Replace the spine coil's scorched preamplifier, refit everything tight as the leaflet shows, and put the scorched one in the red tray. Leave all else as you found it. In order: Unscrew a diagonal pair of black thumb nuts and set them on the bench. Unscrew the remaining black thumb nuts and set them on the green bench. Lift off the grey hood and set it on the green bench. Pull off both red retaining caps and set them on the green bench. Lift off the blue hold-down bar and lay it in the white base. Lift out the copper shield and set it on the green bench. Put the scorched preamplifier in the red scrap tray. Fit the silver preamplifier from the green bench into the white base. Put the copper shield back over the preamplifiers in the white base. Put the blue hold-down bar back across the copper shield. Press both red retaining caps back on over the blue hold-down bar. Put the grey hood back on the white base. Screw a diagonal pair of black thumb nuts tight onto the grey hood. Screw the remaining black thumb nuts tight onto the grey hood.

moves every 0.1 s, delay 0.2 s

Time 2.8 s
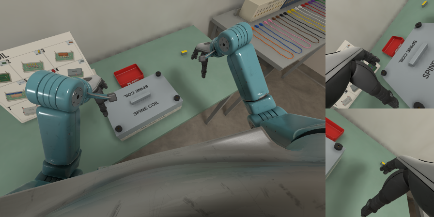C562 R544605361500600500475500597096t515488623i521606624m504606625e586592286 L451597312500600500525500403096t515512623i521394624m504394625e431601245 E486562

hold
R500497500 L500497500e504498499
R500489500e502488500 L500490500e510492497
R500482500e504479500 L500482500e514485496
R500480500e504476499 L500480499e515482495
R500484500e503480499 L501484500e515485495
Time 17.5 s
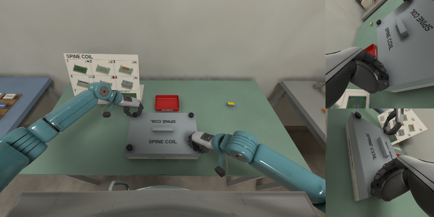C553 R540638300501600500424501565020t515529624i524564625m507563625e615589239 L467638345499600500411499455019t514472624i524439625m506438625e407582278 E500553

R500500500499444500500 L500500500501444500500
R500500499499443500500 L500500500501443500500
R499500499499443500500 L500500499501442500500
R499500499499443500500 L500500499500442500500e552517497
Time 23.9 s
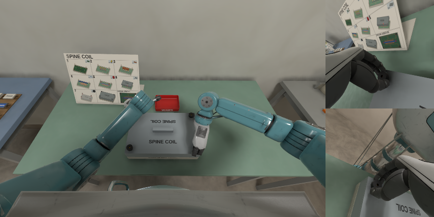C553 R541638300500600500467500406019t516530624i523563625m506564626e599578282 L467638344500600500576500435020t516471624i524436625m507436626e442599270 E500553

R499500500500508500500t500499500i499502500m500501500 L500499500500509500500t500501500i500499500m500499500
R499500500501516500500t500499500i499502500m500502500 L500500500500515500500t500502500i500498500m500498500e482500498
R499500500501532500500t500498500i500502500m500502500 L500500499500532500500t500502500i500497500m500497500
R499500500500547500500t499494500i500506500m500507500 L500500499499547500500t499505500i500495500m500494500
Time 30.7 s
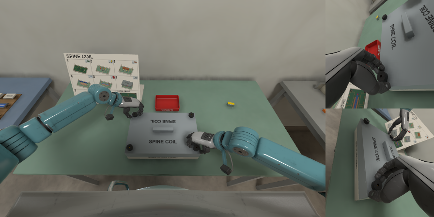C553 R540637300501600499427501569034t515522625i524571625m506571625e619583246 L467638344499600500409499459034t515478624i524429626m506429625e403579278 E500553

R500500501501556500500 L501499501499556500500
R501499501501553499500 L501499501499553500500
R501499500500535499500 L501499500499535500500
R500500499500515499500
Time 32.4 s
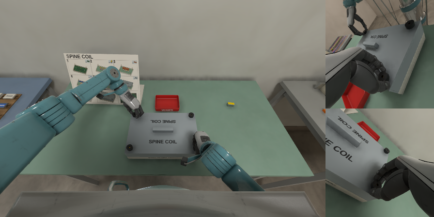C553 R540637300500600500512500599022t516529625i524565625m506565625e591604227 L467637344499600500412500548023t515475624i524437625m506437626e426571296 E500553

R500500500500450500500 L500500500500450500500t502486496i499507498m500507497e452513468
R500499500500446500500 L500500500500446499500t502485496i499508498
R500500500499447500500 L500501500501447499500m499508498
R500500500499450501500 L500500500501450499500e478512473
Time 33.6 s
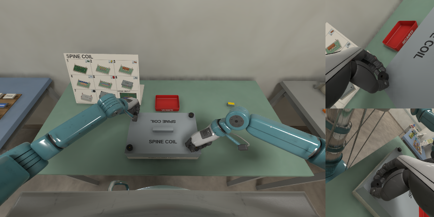C553 R541637300501600500401501486019t516530624i524564625m506565625e617577264 L467637345500600500476500403019t514471624i524438625m506436625e410590270 E500553

R499499499500444500500 L500500500500443501500
R499499499499458499500 L500499499500457501500e544500512
R499499499499479499500 L500499499500479501500
R499499499500494499500
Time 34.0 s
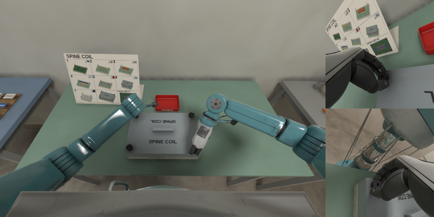C553 R541637300499600501442500418019t516530624i524564625m506565625e603577279 L467637345501600500554500416019t515472624i524438625m506437625e432598271 E500553

Rt499513496i498495498m500494498
Rt499515496i498494499
Rt499511497i499496499m500496498 Lt502489498i499505499m500505498
R499500499500502500500t500503499i500498499m500499499 L500500499499502500500t501497499i500501499m500502499
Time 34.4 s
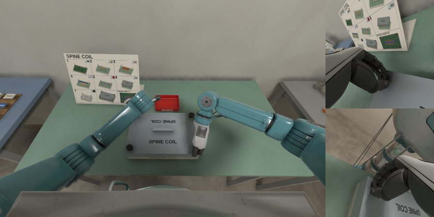C553 R541637300500600500468500405020t517530624i524564625m506565625e599577282 L467637345500600501576501435019t515472624i524438625m506437625e437597273 E500553

R499500499500505500500t500499500i501500500m500501500 L500500500500505500500t500501500i500499500m500499500
R499499499500509500500t500499500i500501500m500501500 L500500500500509500500t500501500i500499500m500499500
R500500499500515500500t500499500i500502500m500502500 L500500499500516500500t500502500i500498500m500498500
R500500499500532500500t500499500i500503500m500503500 L500500499499532500500t500502500i500498500m500497500
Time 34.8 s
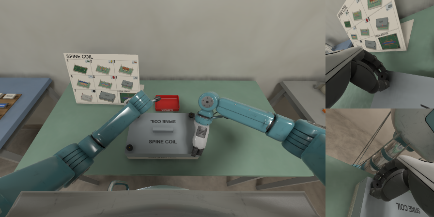C553 R540637300500600500463500407022t516528624i525564625m506565625e599577282 L467637345500600501573501431022t515473624i524436625m506436626e437597273 E500553

R500500499500548500500t500496500i500505500m500505500 L500500500499547500500t500506500i500493500m500493500
R501500499500555500500t500495499i500505500 L500500500500555500500t500504500m500495500e445486494
R501500500501556500500 L500500499500557500500t500502500
R501500501501556500500t499498500 L500500499499557499500m501499500
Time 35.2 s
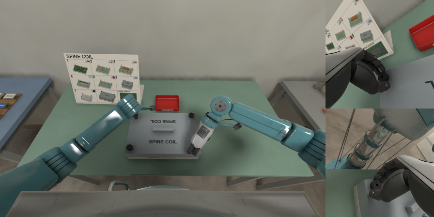C553 R540637299501600500422500437030t516524625i524569625m506569625e607578274 L467637345499600500529500404031t515477624i524432626m506431626e425597270 E500553

R500500500501556501500t499500500 L500500500499556499500
R500500499501553501500e515504462 L499500500499552499500
R499500500501549501500t500501500i499500500e504515461 L499499501499548499500
R500500500501546501500 L499499501499546498500e494474522
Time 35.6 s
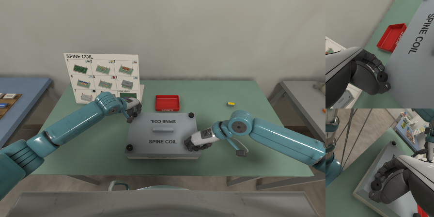C553 R541637300501600500401501513035t515522624i524571625m506571625e619577259 L467638344498600500450499413034t515478624i524429626m507429626e406587271 E500553

R500500500501546501500 L499499502500545498500
R500500501501547500500 L499499502500546499500
R500500501501551500500 L500499501499551500500
R500500501501555500500 L501499501499555500500
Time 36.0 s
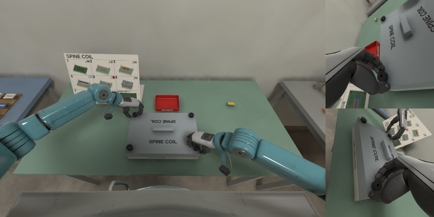C553 R540637299500600500430500572034t515522624i523571625m506571625e618584244 L467638344499600500407499462034t515478624i524429626m507429626e403577279 E500553

R501500501501556499500 L501499501499555499500
R501499500500550499500 L501499500499549500500
R501499499500531499500 L500499500500530500500
R501500499500512499500 L500499500500512501500
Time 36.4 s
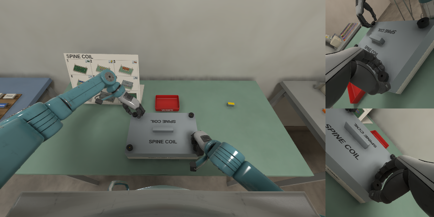C553 R540637300499600500499500600034t515522624i523571625m506571625e599600229 L467637345500600500407500537034t515478624i524429626m507429626e419572292 E500553

hold
hold
Ri500501500 Lt500499500i500501500m500501500
Rt500504500i500496500m500496500 L500501500500499500500t500495500i500506500m500506500
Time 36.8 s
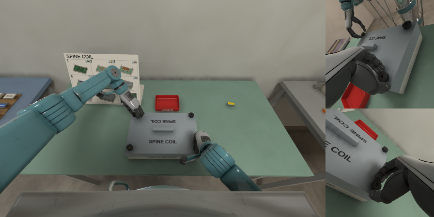C553 R541637300500600500517500598034t515522624i523571625m506571625e589605226 L467637345500600500415500553034t515478624i524429626m507429626e428569297 E500553

R499500500500499500500 L500501500500498500500
R499500500500498500500t500504500m500496500 L500500500500498500500t500495500i500506500m500506500
R500500501500498500500t500503500i500496500m500496500 L500500500500498500500t500496500i500506500m500506500
R500500501500497500500t500503500i500496500m500496500 L500500500500497500500t500496500i500506500m500506500
R500500500500496500500t500503500i500496500m500496500 L500500500500496500500t500499500i500502500m500502499
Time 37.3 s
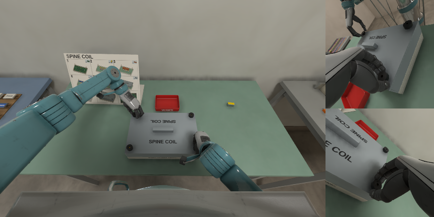C553 R540637300500600500516500599027t515526624i523568625m506568625e589605226 L467637345500600500414500552025t515474624i524434626m507434626e428570296 E500553

R500500500501494500500t500499500i500496500m500501500 L499500500500493500500t501493498i499503499m499504498
R500500500500488500500t500501500i500499500m500499500 L499501500500488500500t501487496i499505497m499506496
R500501500500471500500t500508498i500498499m500496499 L499501500500472500500t502483495i498508497m499509496
R500501500500455500500t500512497i499496498m500494498 L500500500500455500500e453511472
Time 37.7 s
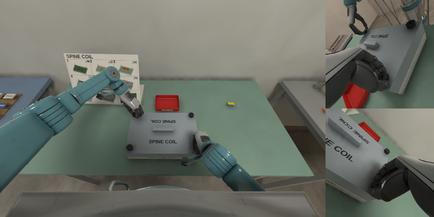C553 R540637300500600500510500599022t516527624i524564625m506565625e591604227 L467637344500600500411500546021t515473625i524437626m507436626e425571295 E500553

R501500499500449500500 L500500500501448500500
R501500500499449500500t500513497i499495499m500494498 L499500500501449500500i499508498m500509497
R501500500499451500500t500514496m500493497 L499500500500452499500
R501499501500454501500 L500500499500454499500e483510477
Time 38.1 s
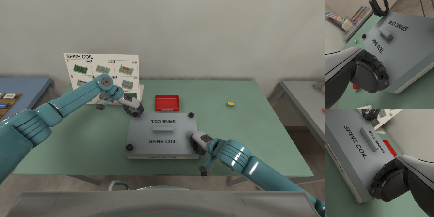C553 R540638300501600500456500590020t516529624i523563625m506564625e609594235 L467638345498600500400498493019t515471624i524437625m506436625e409575286 E500553

R501500501500455501500i500494498 L500500499501454500500
R501500501499453500500 L500500499501453500500
R500500501499451500500 L500500500501451500500
R500500501499448500500 L500500500501448500500
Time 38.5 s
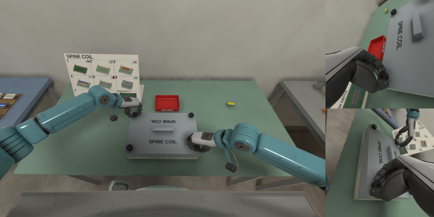C553 R540638299501600500409501542019t517529624i524563625m506564625e620580250 L467637344499600500427499432019t514471624i524438625m506436626e401579276 E500553

R500499501500445501500 L500500500501445500500
R499499501500444501500 L500500500501443500500
R499500501499443500500 L500499500500443501500
R498499501499443499500 L500499500500443501500e556514510
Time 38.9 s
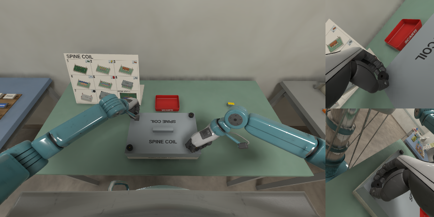C553 R541638300501600500405501470019t517529624i524563625m507564625e616577265 L467637345500600500492500400019t514471624i524437626m506436626e410590271 E500553

R498499500500445499500 L501499500500445501500
R498499500500463500500 L501499499500463501500
Rt498514496 L501499499500485501500
hold
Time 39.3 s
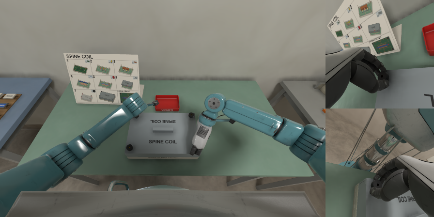C553 R541637300500600500455501411019t517529624i524563625m507564625e602578280 L467637345501600500566500425019t514471624i524438625m506436626e432596273 E500553

R498499500500499499500
hold
hold
R498499499500502500500t499508498i499497499m500496499 L501499500500502500500t502492498i499505499m500505498
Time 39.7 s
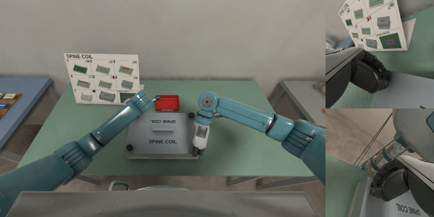C553 R541637300500600500467500405019t517529624i524563625m507564625e599578282 L467637344500600500576500435019t514471624i524438626m506436626e436596274 E500553

R498499500500504501500t500501500i500499500m500499500 L501499500500504500500t500499500i500501500m500501500
R498500500500508501500t500499500i500501500m500501500 L500499499500508500500t500501500i500499500m500499500
R498500500500514500500t500499500i500502500m500502500 L500500499500514500500t500502500i500498500m500499500
R499500499500530500500t500498500i500502500m500502500 L500500500499530500500t500502500m500498500e468497495
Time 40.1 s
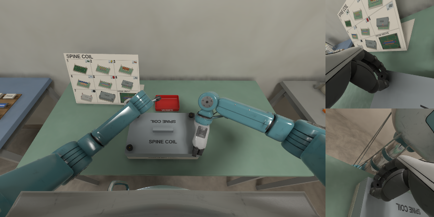C553 R541637300500600500465500406021t517528624i524563625m507564625e599578282 L467637345500600500574501433020t514472624i524437626m506435626e435596274 E500553

R500500499500546500500t500498500i500503500m500503500 L500500500499547500500t500503500i500498500m500498500
R501500499500555500500t499496500i500505500m500505500 L499500499500555500500t500506500i500493499m500494499
R500500500501557500500 L499501499500556500500m500495499e448479496
R500500500501557500500t499497500i499504500 L499500500499556499500t500502500
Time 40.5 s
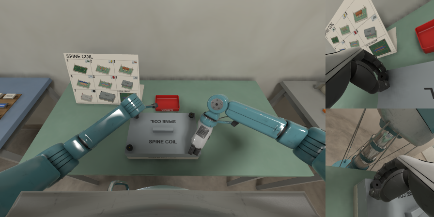C553 R540637299501600500430500428026t517526624i524566625m507567625e607578274 L467637345499600500540500409025t515474624i524435626m506433626e423595272 E500553

R500500500500555501500t499499500 L499500500499556499500m500499500
R500500500500551501500 L499500500499552499500i499500500
R500500500501548501500t499500500 L499500500499548499500
R500500500501545501500 L499499501499545499500
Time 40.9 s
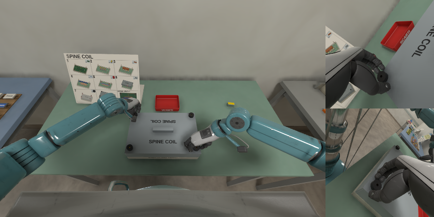C553 R540637300501600500400501501034t516522624i524571625m507571625e619577259 L467637344499600500461499408035t515478624i524429625m506428625e405585272 E500553

R499500500501544500500 L498499502500544499500
R499500500501544500500e481531466 L499499502500544499500
R500500500501548500500 L500500501499547499500
R501500500501552500500 L500499501499551500500
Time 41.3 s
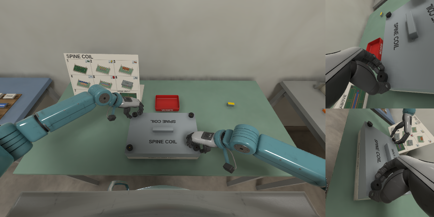C553 R540637300501600499422501562034t515522624i523571625m507571625e620582247 L467637344499600500413499451034t515478624i524429625m506428626e402576279 E500553

R501500501501554499500 L500499501500553500500
R501500501500554499500 L500499501500553500500
R500500499500539499500 L500499500499539500500
R500500499500518499500 L501499500499518500500
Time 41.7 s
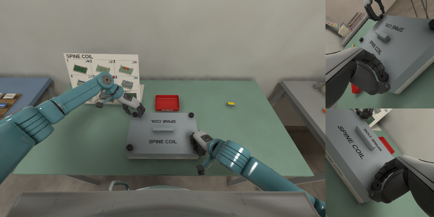C553 R540637300499600500482500598034t515522624i523571625m507571625e603598232 L467637345499600501402499521034t515478624i524429625m506428626e416572291 E500553

hold
hold
hold
Rt500504500i500497500m500496500 Lt501496500i500502501m500504500
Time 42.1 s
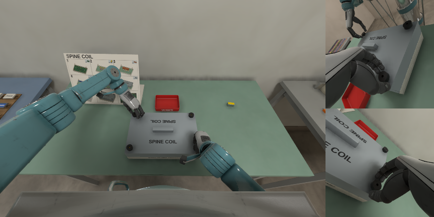C553 R540637300500600500517500598034t515522624i523571625m507571625e590604228 L467637345501600500415500553034t515478624i524429625m506428626e428569297 E500553

R500501500500499499500t500505500i500496500m500495500 L499500499500499501500t501495500i500504501m500505500
R500501500500498499500t500505500m500495500 L499500499500498501500i500504500m500506500
R500500500500498500500t500504500i500496500m500495500 L499501499500497500500t500496500i500507500m500506500
R500500500500497500500t500504500m500495500 L500500500500497500500t500496500i500506500m500506500
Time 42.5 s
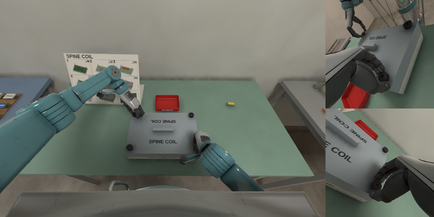C553 R540637300500600500517500599029t515525624i523569625m507568625e590604228 L467637344500600500415500552029t515475624i524430626m506431626e428569297 E500553

R500500500500496500500t500499500i500496500m499500500 L500500500500496500500t500501500i500506500m500503500
R500500500500494500500t500499500i500496501m500501500 L500500500500494500500t500499499i500502499m500502499
R500500500500488500500t500503499i500501500m500497499 L500500500500488500500t501492498i500504498m500504498e484501494
R500500500500471500500t500510498i500498499m500494498e538480512 L499501501500471500500t502485496i499505498m500506497
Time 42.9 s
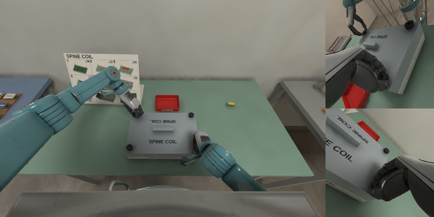C553 R540637300501600500513500599023t515527625i524566625m507565626e592604229 L467637344499600500413499549022t515473625i524436626m506436626e426570296 E500553

R500500499500455500500t501513497i499496498m500493498 L499501500501455500500t502483496i499508498m500508497
R500500499500449501500t501513497 L499500500501449500500
R500500500499449501500t500514496i499495498m500492497 L499500499501449500500
R499500500499452500500t500515496i499494499 L500501499500452499500
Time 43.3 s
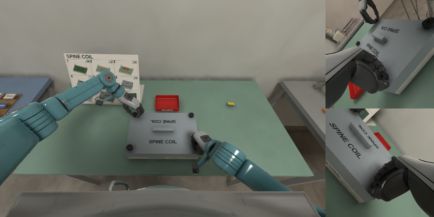C553 R540637300501600500474500596021t516529624i524565625m506564625e606597233 L467637345498600500401498512019t515472624i524437625m506437625e413572290 E500553

R500500500499455500500m499491497 L500501499500454499500t503486496e481508479
R500500500499456501500i499494499 L500500499501456499500
R500500500499456501500 L500500499501455500500
R500500500499454500500 L500500499501453500500
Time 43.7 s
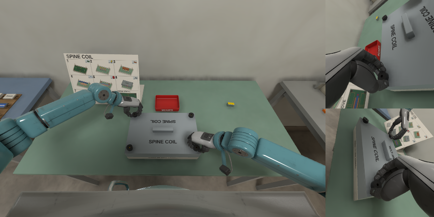C553 R540637300502600501422501563020t516529624i523564625m507564625e620582247 L467637345499600499412499452019t514471624i525437626m507437625e401575280 E500553

R500500500499451500500 L500500499501450500500
R500499500499446500500 L500499500501446500500
R500499500500444500500 L500499500501443500500
R499499500500443500500 L500498500501443501500
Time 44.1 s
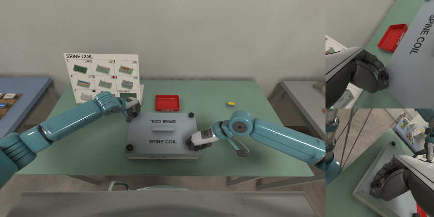C553 R541637300501600500400501494020t516529624i523564625m506563625e619576261 L467637344500600500468500405019t514471624i525437626m507436626e404583273 E500553

R499498499499443499500 L500498500500443501500
R499498499499444499500 L500498500500443501500e557509512
R499499500499459499500 L500497500501459501500
R500500500500481499500 L501497499501481501500
